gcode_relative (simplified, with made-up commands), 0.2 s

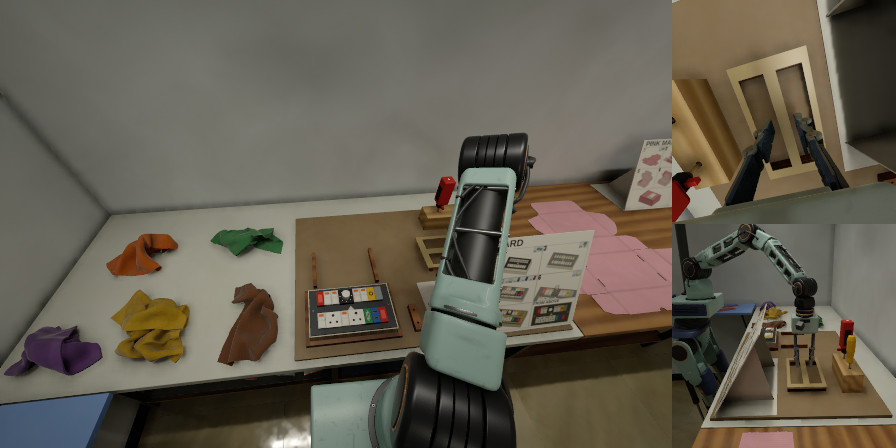R 537 -369 88, 0 0 -100, -100 -2 0, 36. Base. Camera 0 129 780, 69 -5 -73, -8 -100 0

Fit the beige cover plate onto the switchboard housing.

G91 G1 X0.9 Y-1.1 Z-9.0
